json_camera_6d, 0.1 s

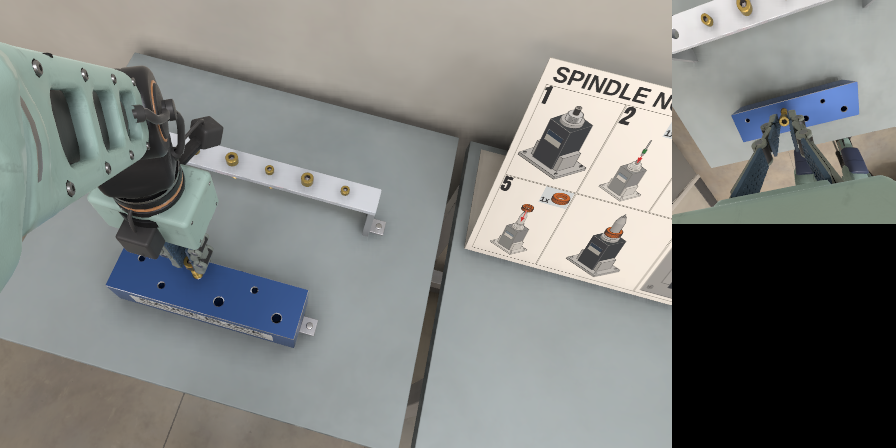R -181 40 607, -7 41 91, 96 27 -5, 16. Base. Camera 703, 7 -41 -91
{"arm": {"position": [-0.181, 0.040, 0.607], "rotation": [0.262, -0.870, 0.417, 0.962, 0.268, -0.046], "gripper": 0.016}, "base": [0.000, 0.000, 0.000]}

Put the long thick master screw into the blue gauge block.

{"arm": {"position": [-0.172, 0.036, 0.581], "rotation": [0.262, -0.869, 0.419, 0.962, 0.268, -0.046], "gripper": 0.000}, "base": [0.000, 0.000, 0.000]}
